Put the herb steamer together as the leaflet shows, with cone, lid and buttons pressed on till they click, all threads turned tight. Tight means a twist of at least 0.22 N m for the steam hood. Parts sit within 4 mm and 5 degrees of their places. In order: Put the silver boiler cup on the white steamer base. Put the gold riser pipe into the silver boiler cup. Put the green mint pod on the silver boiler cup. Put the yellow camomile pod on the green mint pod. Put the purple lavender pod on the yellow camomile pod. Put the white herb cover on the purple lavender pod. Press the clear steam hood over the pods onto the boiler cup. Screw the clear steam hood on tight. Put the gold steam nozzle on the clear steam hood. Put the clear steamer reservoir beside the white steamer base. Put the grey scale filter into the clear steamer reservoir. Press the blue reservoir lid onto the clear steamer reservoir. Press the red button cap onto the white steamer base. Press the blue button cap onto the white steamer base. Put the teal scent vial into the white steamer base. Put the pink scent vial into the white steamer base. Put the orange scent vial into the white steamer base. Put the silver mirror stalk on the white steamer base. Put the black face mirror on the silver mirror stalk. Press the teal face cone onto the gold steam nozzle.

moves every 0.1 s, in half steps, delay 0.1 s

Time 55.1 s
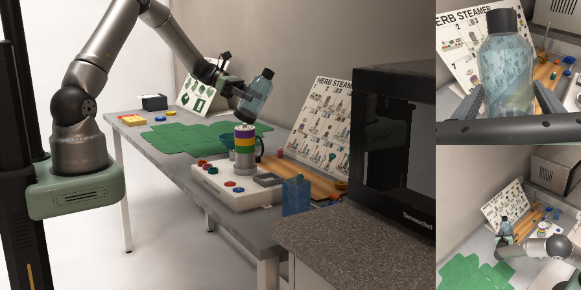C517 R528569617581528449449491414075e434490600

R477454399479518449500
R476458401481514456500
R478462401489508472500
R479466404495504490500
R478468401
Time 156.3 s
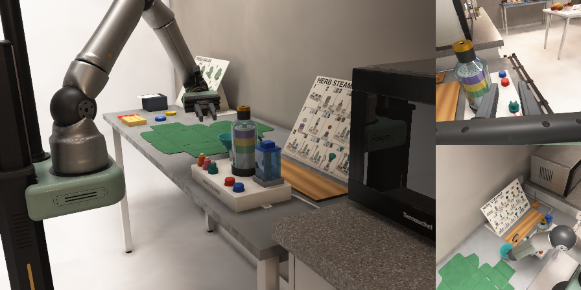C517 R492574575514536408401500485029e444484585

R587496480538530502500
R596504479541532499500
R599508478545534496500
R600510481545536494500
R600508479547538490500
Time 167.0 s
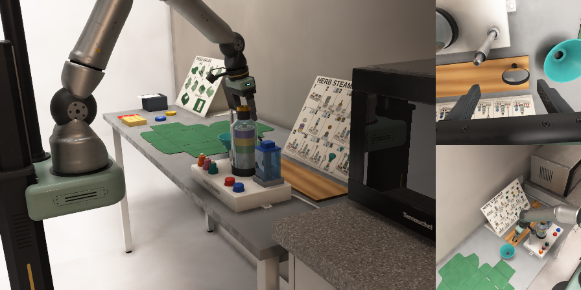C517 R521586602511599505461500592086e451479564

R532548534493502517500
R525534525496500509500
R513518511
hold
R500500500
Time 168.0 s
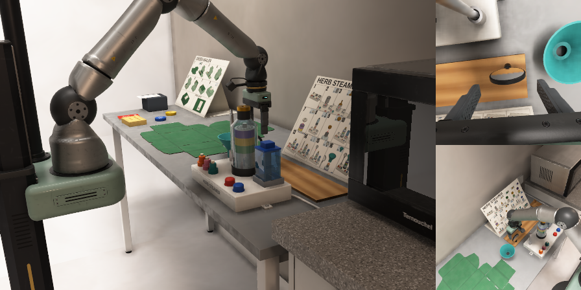C517 R527597608500600500461500592086e461489571

R501556498500496500500
R501556498500496500500
R500546500
R500532500
R500516500
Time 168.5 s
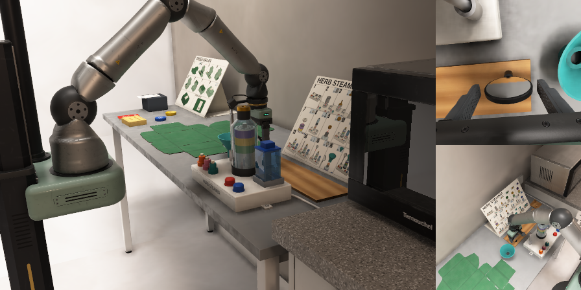C517 R528610608500600500459500591086e466495573

hold
hold
hold
R500500500500500500473
hold
hold
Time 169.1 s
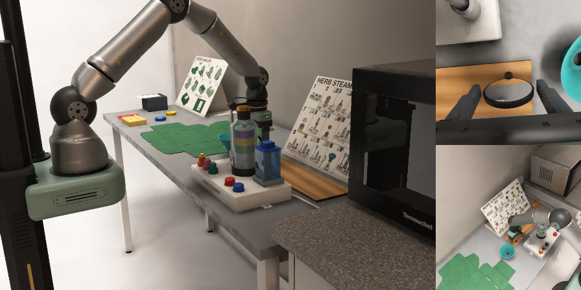C517 R528611608500600500459500591071e467495573

hold
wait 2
R498476499
R496450499
R488430493
R477420487
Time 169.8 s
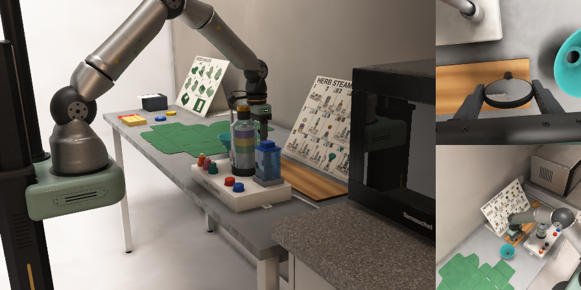C517 R526602607500600500459500591070e462490571

R470412484
R468410483
R468410483
R467410481
R464412475
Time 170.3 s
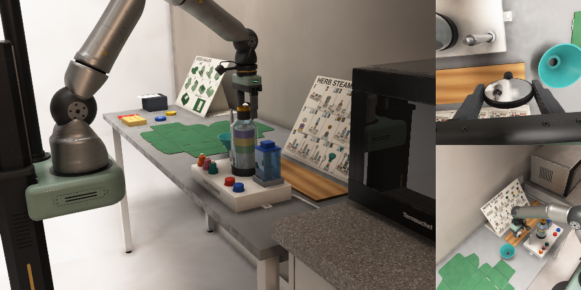C517 R518577602501600500459500591070e447476563

R465416469
R462426460
R463440451
R468462451
R475482458
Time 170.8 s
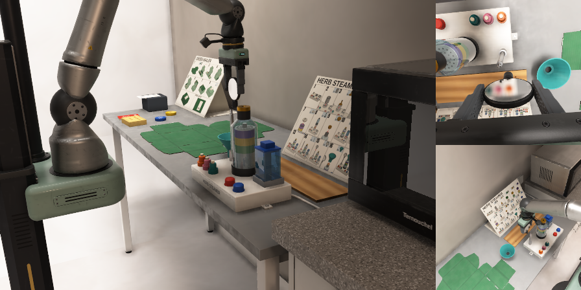C517 R508559591501600500459500591070e432468554

R488494476
hold
hold
R500500500
hold
R500506500
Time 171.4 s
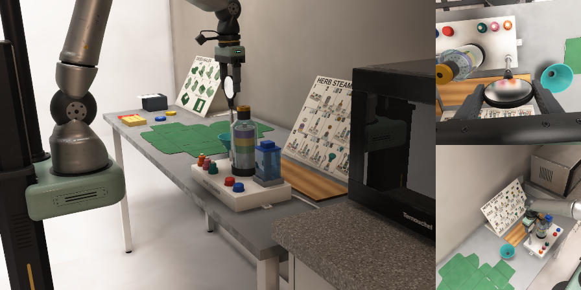C517 R506558588500600500459500591070e430467552

R500512500
R500516500
R500518500
R500520500
R500520500
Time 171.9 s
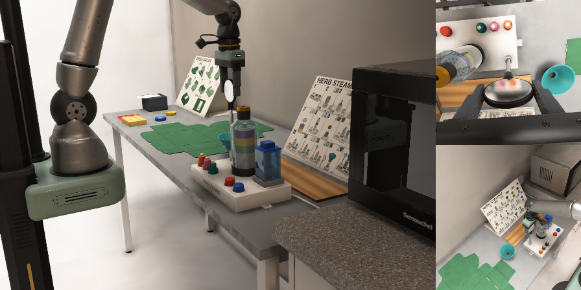C517 R506562588500600500459500591070e431467553

R500514500
hold
hold
hold
R500500500499500502510
hold
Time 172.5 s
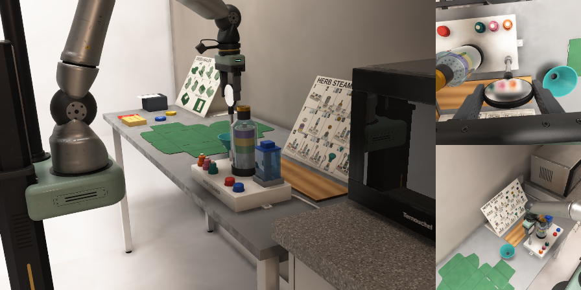C517 R506564588500600500459500591070e432468553

hold
hold
hold
hold
hold
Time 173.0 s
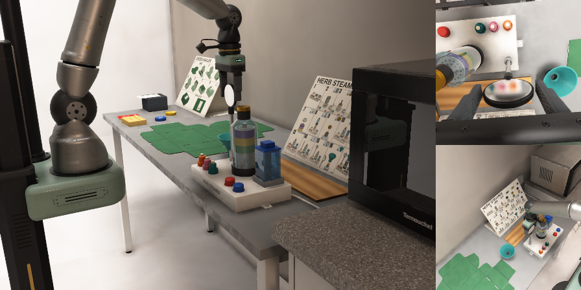C517 R506564588499600500459500591080e432468553

hold
R500474500
R500446500
R500434500
R503438503
